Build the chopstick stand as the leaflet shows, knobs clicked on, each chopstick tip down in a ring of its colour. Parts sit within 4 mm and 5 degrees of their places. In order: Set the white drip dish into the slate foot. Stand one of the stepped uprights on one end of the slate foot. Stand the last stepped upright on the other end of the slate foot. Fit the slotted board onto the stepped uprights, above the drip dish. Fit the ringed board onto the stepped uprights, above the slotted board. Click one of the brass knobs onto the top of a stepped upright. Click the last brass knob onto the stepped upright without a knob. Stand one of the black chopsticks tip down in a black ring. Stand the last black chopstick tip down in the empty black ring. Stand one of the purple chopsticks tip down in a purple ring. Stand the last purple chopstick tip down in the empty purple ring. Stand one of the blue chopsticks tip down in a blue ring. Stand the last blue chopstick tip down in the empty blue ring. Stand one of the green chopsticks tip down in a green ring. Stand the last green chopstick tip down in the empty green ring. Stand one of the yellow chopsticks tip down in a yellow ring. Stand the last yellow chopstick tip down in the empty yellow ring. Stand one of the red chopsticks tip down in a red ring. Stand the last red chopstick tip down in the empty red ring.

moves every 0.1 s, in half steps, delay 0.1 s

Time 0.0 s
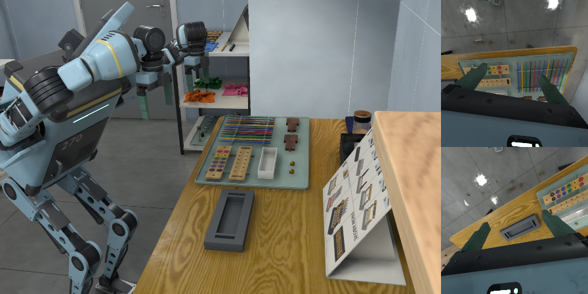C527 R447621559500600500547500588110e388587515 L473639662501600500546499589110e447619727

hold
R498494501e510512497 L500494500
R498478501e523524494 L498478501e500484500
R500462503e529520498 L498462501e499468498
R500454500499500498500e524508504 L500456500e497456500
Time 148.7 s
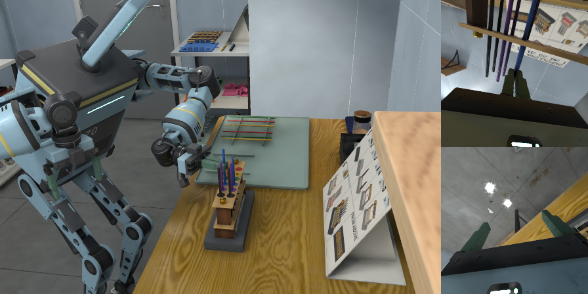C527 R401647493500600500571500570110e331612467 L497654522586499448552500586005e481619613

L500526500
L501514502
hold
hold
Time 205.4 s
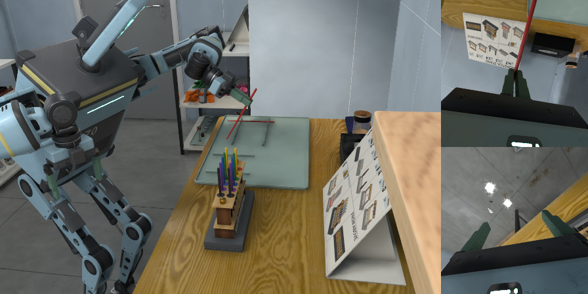C527 R401647493500600500571500570110e331612467 L519627580579546460543506590005e486597681

L475452405487506467500e509484406
L475468402487506464500e508492404
L474486403487506464500e507510400
L475506408487506467500e504520402
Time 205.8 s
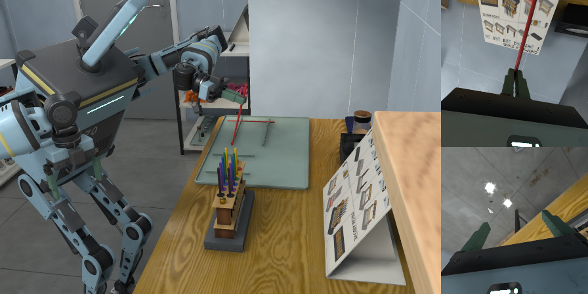C527 R401647493500600500571500570110e331612467 L513618559586521453548503588005e489593661

L478518421488506472500e500526413
L483524440493506478500e498524433
L490524465496504488500
L496518488498502494500
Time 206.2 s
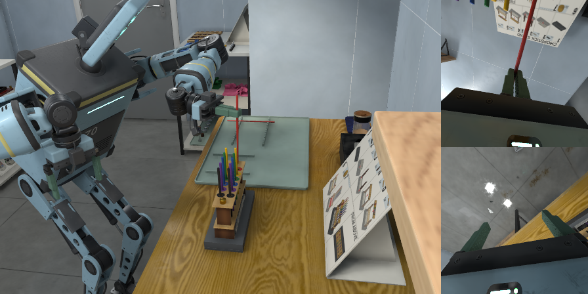C527 R401647493500600500571500570110e331612467 L509622543586501448552500586005e489598642

L499510498
hold
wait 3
L502502499
L502506499500498500500
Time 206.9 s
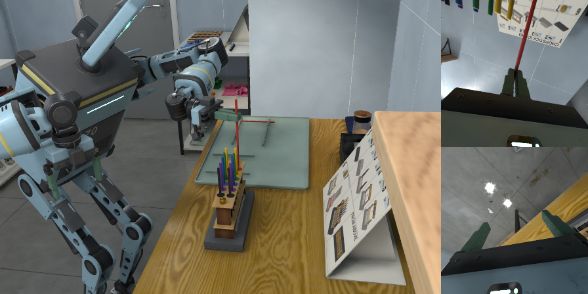C527 R401647493500600500571500570110e331612467 L508624543585500448552500585005e489600640

L502508499
L500510500
L500516500
L500526500
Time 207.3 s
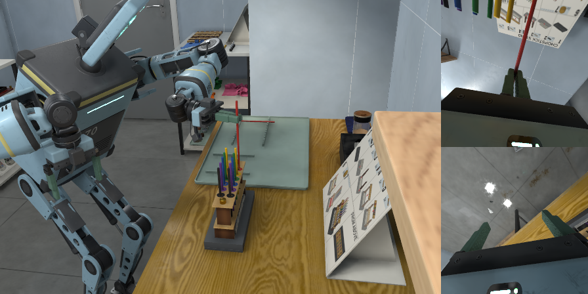C527 R401647493500600500571500570110e331612467 L508625542586500448552500586005e489601639

L500538500e503518495
L500548500e503522490
L500554500e504526492
L501554502e504530489
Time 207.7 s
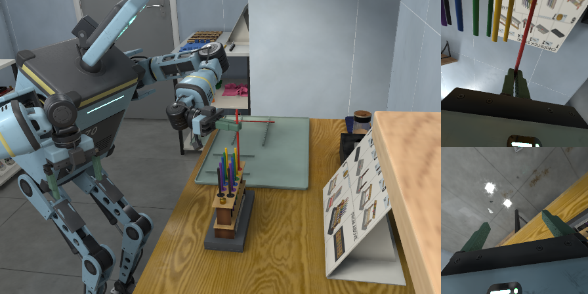C527 R401647493500600500571500570110e331612467 L508633542586500448552500586005e490605638

L501548502
L500544500
L500552500
L502556499e499532486
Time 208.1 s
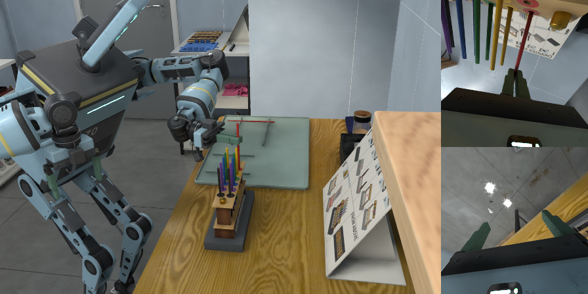C527 R401647493500600500571500570110e331612467 L508644543586500448552500586005e490612636

L502554499e498528488
L500550500e497528487
L501540502
L500528500
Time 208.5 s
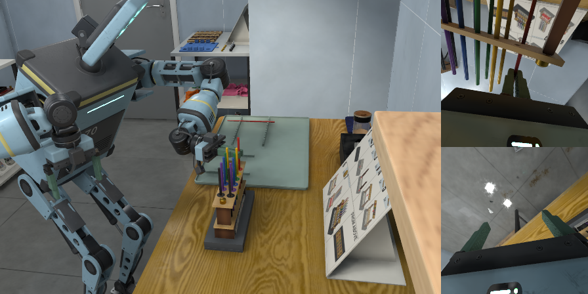C527 R401647493500600500571500570110e331611467 L508654542586500448552500586005e490618633

L500512500
L500504500
hold
hold
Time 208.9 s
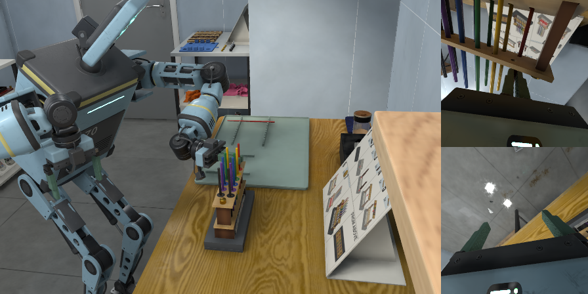C527 R401647493500600500571500570110e331612467 L508659543586500448552500586005e490621633

hold
L500500500500500500512
hold
hold
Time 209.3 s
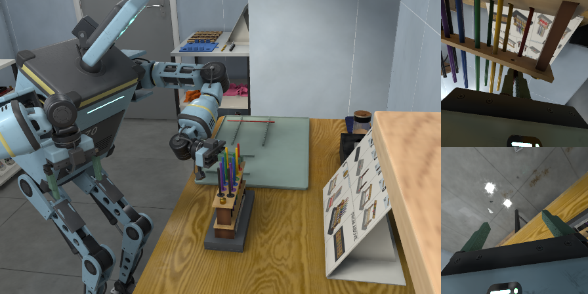C527 R401647493500600500571500570110e331612467 L508659543586500448552500586007e490621633

hold
L498500501
L486500508
L473498521501500502500
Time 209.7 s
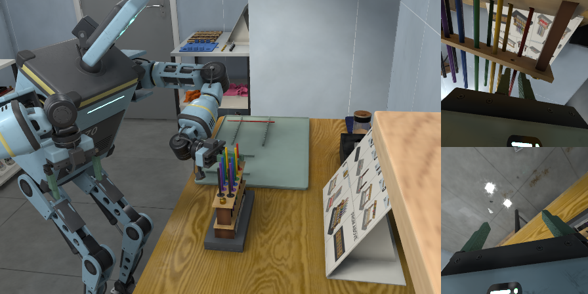C527 R401647493500600500571500570110e331612467 L508659543586500448552500586017e490621633

L475494548505498509500e508482529
L490490574507496518500e513468558
L517492592511494527500e517464594
L540498598513494533500e512464618
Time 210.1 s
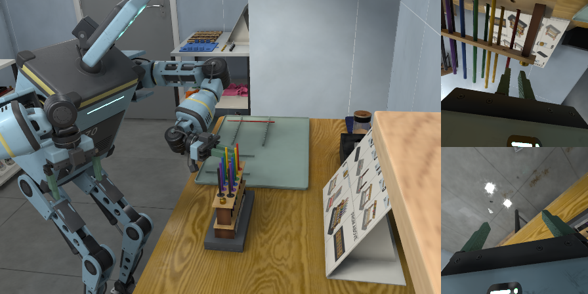C527 R401647493500600500571500570110e331612467 L504658552586507449551501586017e492618640

L551510600513494536500e504468627
Re500500500 L551520600514492537500e495478625
L550524601514492537500e484482621
Re498494501 L547530601513494538500e476486614
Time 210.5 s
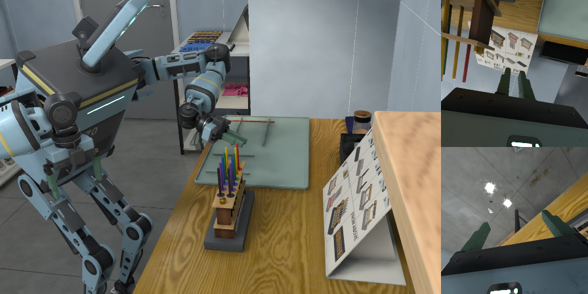C527 R401647493500600500571500570110e331612467 L514659574583534456546504589017e492611666

L550532601512492537500e470488603
L549534599513492536500e467492593
L547530601513494536500e463494586
L543530602513494536500e465504572
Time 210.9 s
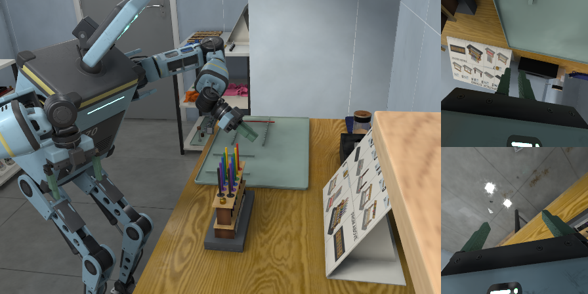C527 R401647493500600500571500570110e331612467 L525666596573559465539506592017e486609689

L540532604515494534500e465516569
L535534605513494533500e468524556
L531530606512494531500e467516552
L524528607511494530500
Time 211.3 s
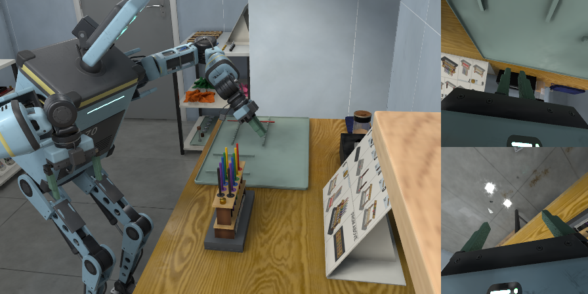C527 R401647493500600500571500570110e331611467 L534673619557579475533506594017e479612704

L518528609510496528500
L513528610510496525497
L510528612510496522497
L505528612510496522500
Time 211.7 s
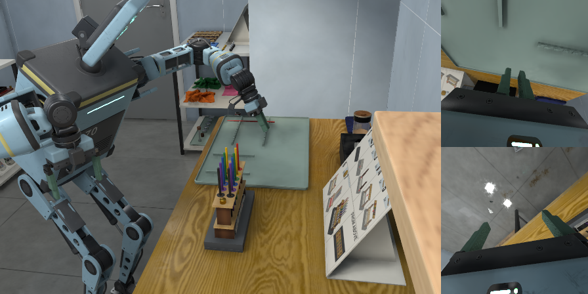C527 R401647493500600500571500570110e331611467 L538678639542589482529506596016e471616714

L502528611509496521500
L502526611508496519500
L502526614508496519500
L500526612509496521500
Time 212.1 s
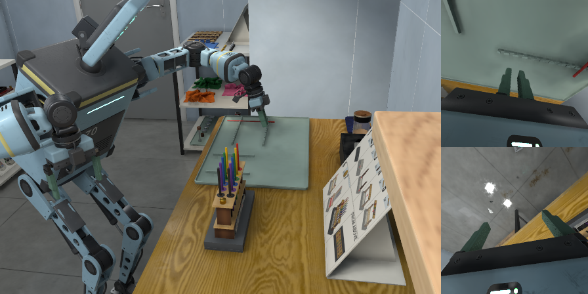C527 R401647493500600500571500570110e331611467 L539685667526596490524503597014e465620720

L501526610509496521500
L502524611508496519500
L502522606507496518500
L502520593508496517500
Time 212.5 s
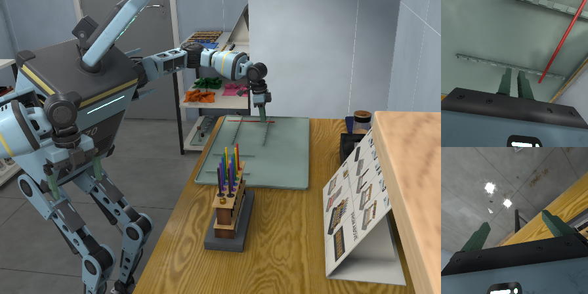C527 R401647493500600500571500570110e331611467 L539691691511599497521501598014e462621722

L502516570507498512500
L500510548505498509500
L500504523
hold
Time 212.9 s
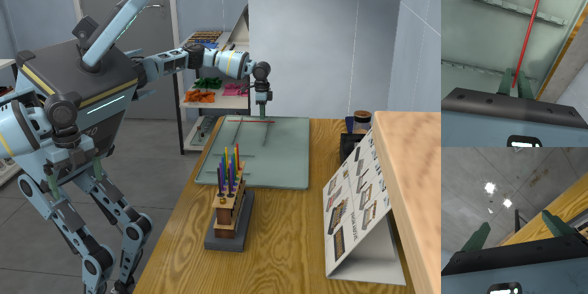C527 R401647493500600500571500570110e331611467 L539694707501600501519499598014e464622721

L500500500
hold
L500502500
L500510500
L501522502
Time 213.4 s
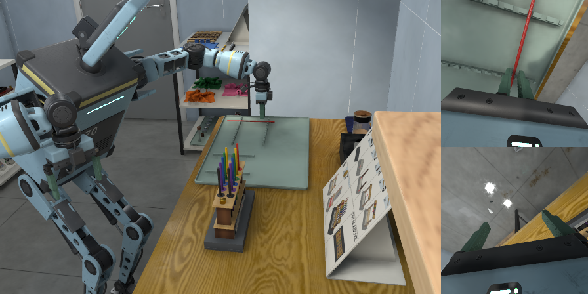C527 R401647493500600500571500570110e331611467 L539694708500600501519499598014e464622721

L503528500
L502526499
L500520500
L500512500
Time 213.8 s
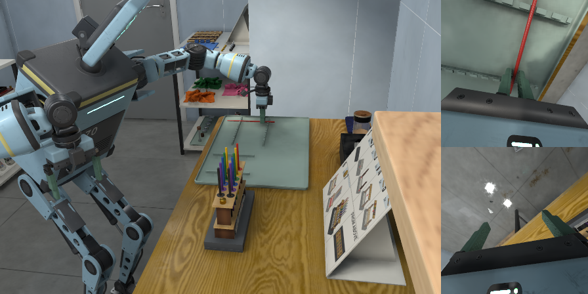C527 R401647493500600500571500570110e331611467 L539700708500600501519499598014e466622720

L500506500
hold
hold
L500500500500500500485
hold
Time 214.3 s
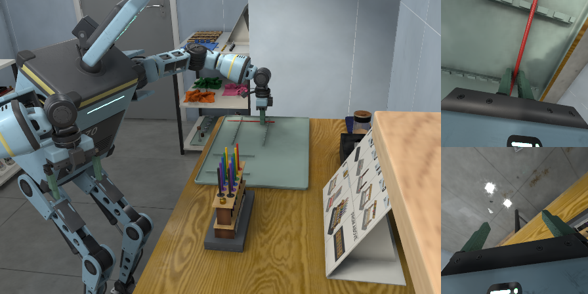C527 R401647493500600500571500570110e331611467 L539701708500600501519499598014e466623719

hold
hold
L500496500
L500484500
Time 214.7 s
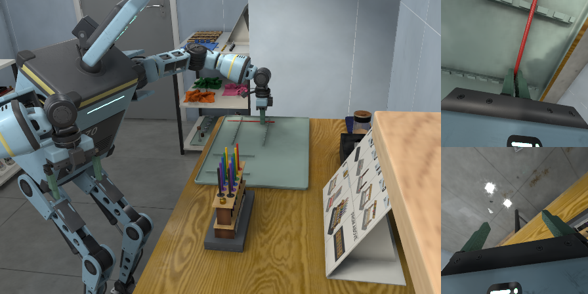C527 R401647493500600500571500570110e331611467 L539701708500600501519499598005e466623719

L500466497
L499442486499502498500
L498428468498502494500
L498428440497502490500
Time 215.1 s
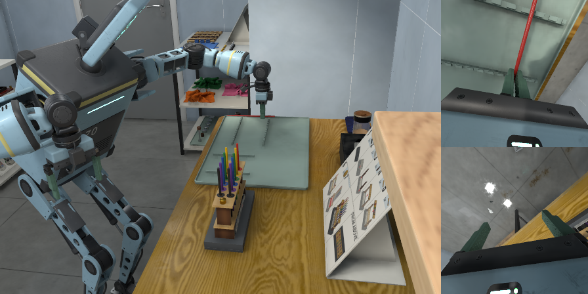C527 R401647493500600500571500570110e331611467 L539692706502600501519499598005e464622721

L499434419494502487500
L499444406493504485500
L500450400492504483500
L500456398493504482500
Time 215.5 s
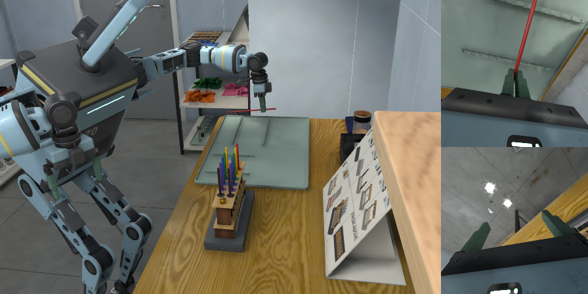C527 R401647493500600500571500570110e331611467 L539678688512599497521501598005e462621723

Re498500501 L500460398493504482500e514482489
L499462396492504483500e516480482
L499460393491504482500e521482478
L499464396493504482500e524482473
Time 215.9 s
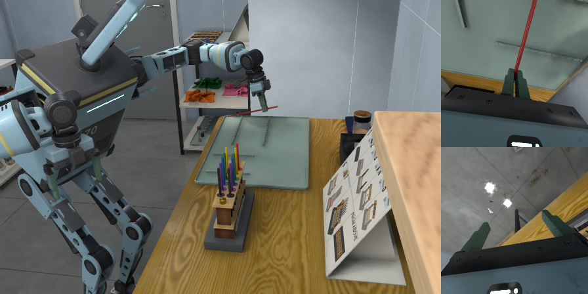C527 R401647493500600500571500570110e331611467 L539669666525596491524503597005e464618720

L499460396493502482500e529476469
L497460397492502481500
L496462396491504479500
L490462395491506479500
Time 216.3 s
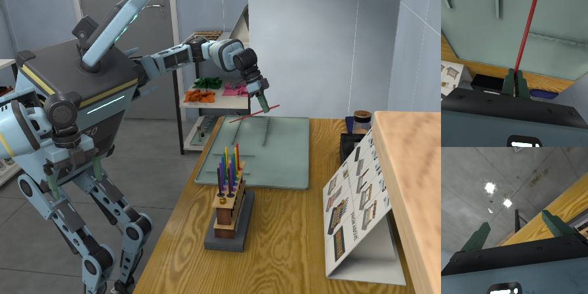C527 R401647493500600500571500570110e331612467 L539662646537592486527504596005e470613714

L486460396490506478500
L482460397490504475500e526476462
L477458398490504472500e526472456
L471458400489506470500e525476454
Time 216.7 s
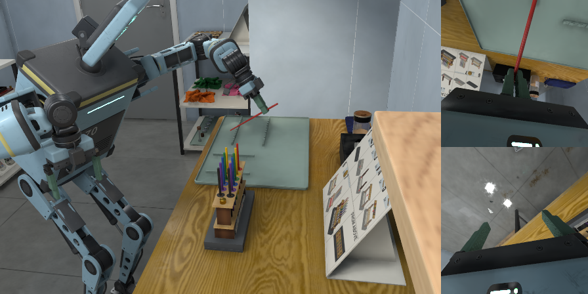C527 R401647493500600500571500570110e331612467 L536652620554581477532506595005e477609706

L468458403489506470500e525480452
L465458405488506469500e524476447
L459458404487506467500
L458458406487506467500
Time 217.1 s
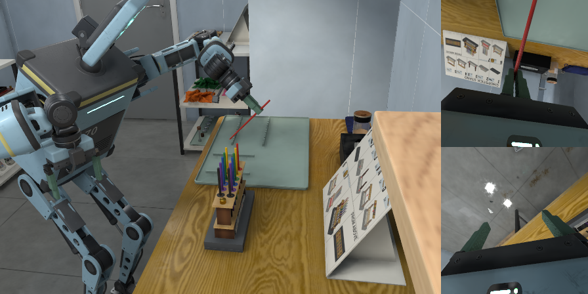C527 R401647493500600500571500570110e331612467 L528643598569565468537506593005e482603695

L456458407487506467500e524482422
L456456407487506467500e522480418
L455456405488508466500e519484408
L455456405488506466500e515484403
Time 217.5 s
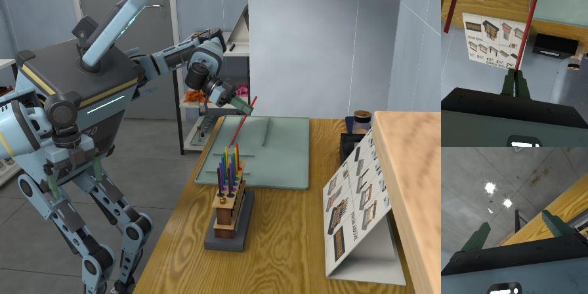C527 R401647493500600500571500570110e331612467 L518633578580543459543505590005e488599679

L455456405485506466500e508486398
L455456405485506466500e502488396
L454460407488506466500e495490394
L457472417489506470500e490500401
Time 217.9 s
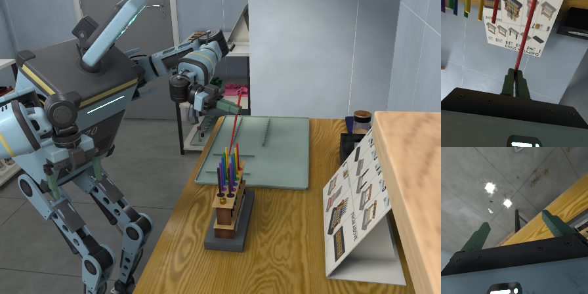C527 R401647493500600500571500570110e331612467 L510625560586520452548503588005e490596657

L464486429490504475500e491510418
L477504455493504482500e493510447
L489518480
L499514496
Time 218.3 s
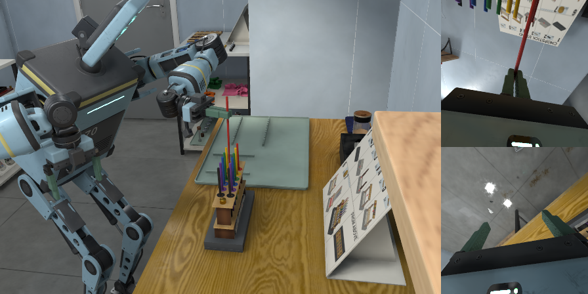C527 R401647493500600500571500570110e331612467 L501622544586500448552500586005e488597639

L500506500500500500500
hold
hold
hold
L502502499
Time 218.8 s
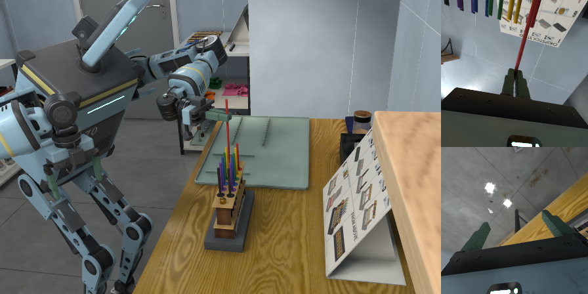C527 R401647493500600500571500570110e331612467 L501624544586500448552500586005e488598638

L502504499
L502508499
L500510500
L500516500
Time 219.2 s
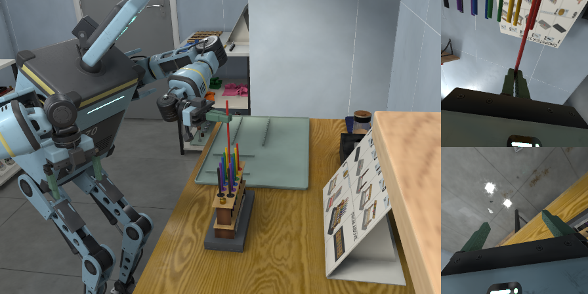C527 R401647493500600500571500570110e331612467 L502625544586500448552500586005e488599638

L500524500
L500538500
L500548500e502524486
L501554502e500524484
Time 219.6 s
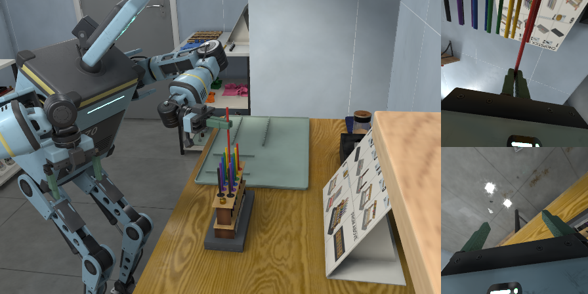C527 R401647493500600500571500570110e331612467 L501632544586500448552500586005e489602637

L500552500
L501550502
L503546500
L502550499e500530487
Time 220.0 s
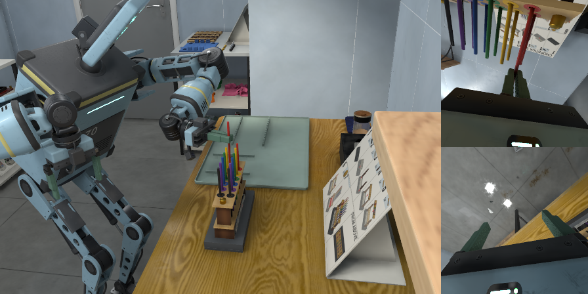C527 R401647493500600500571500570110e331612467 L502643544585500448552500585005e489608634

L500556500e499530486
L500556500e498532484
L501550502e498532488
L500540500e499526493
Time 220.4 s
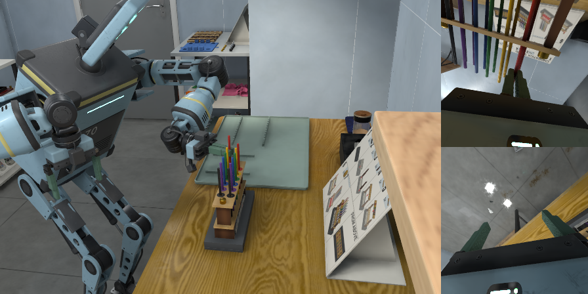C527 R401647493500600500571500570110e331611467 L502653544585500448552500585005e489615631

L500526500e499518496
L500514500e498508494
Le499502498
hold
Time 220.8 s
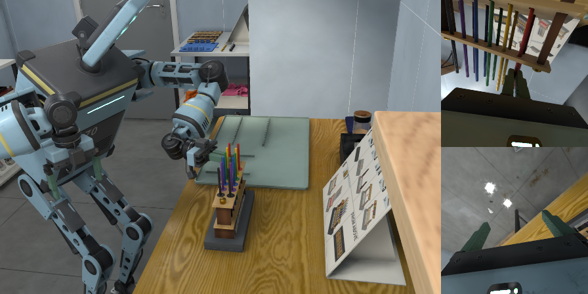C527 R401647493500600500571500570110e331612467 L501659544585500448552500585005e489619630

hold
hold
hold
hold
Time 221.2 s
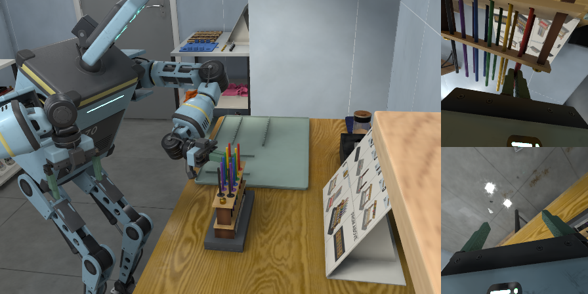C527 R401647493500600500571500570110e331611467 L502659544585500448552500585005e489619630

hold
L500500500500500500512
hold
hold
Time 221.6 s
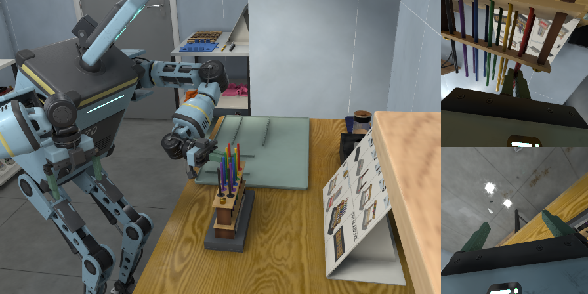C527 R401647493500600500571500570110e331611467 L502659544585500448552500585014e489619630

hold
L497500502
L485500510
L472496522501500502508
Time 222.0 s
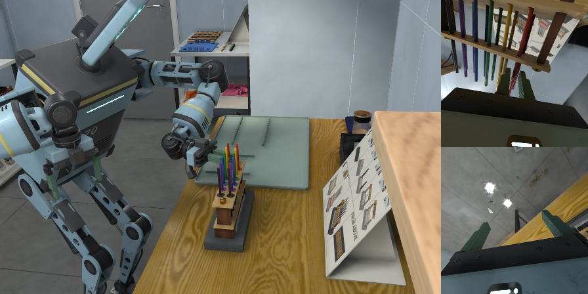C527 R401647493500600500571500570110e331611467 L501659544585500448552500585017e489619630

L463486540506500508500e506482521
L468472553510500515514e509464537
L486458562513498523500e515450567
Re500500500 L501448566518498529515e512440588
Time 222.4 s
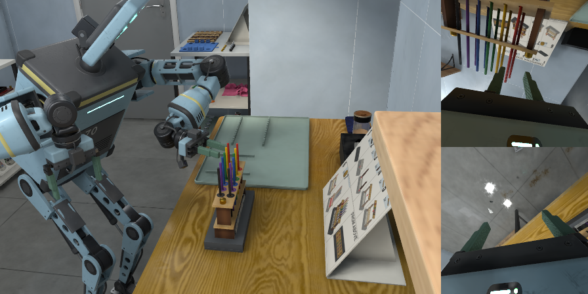C527 R401647493500600500571500570110e331612467 L495656552585507448552500585039e490616635

L510444567519500531500e505434599
L509448562519500531512e499444598
L507452556517500527500e493452590
L506458546513500523504e489458576
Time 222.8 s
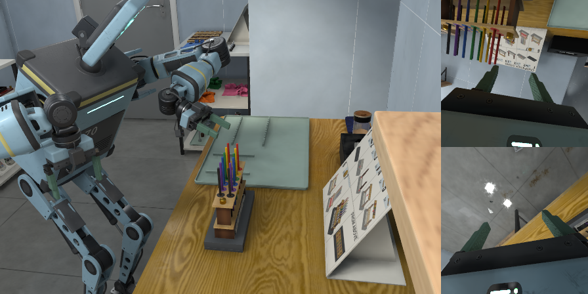C527 R401647493500600500571500570110e331612467 L496643567580535452552499586065e491603655

L505470535509500518500
L502482522506500511500
hold
hold
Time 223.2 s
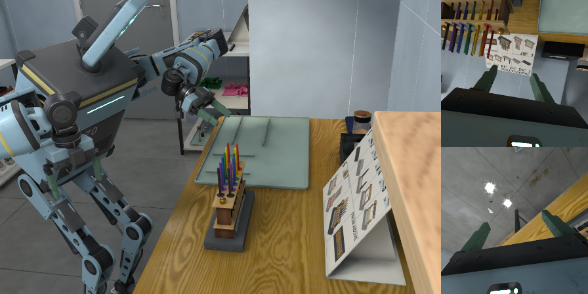C527 R401647493500600500571500570110e331612467 L497638574576546454552499585069e489597667

hold
hold
hold
hold
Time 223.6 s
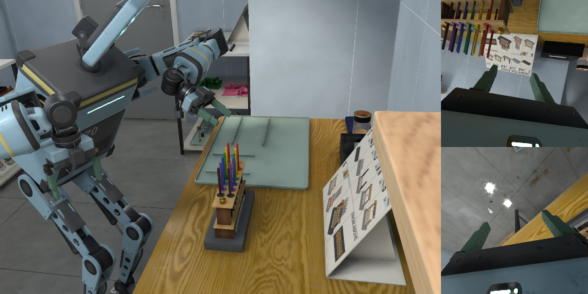C527 R401647493500600500571500570110e331612467 L497638574576546454552499585069e489597667

hold
hold
hold
hold
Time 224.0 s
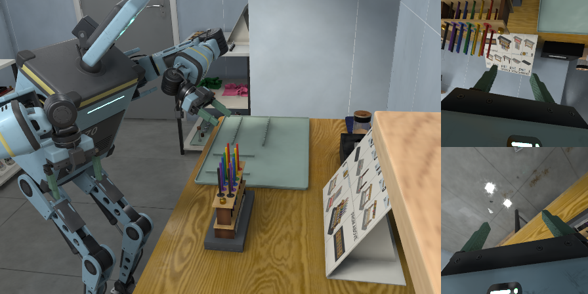C527 R401647493500600500571500570110e331612467 L497638574576546454552499586069e489597667

done
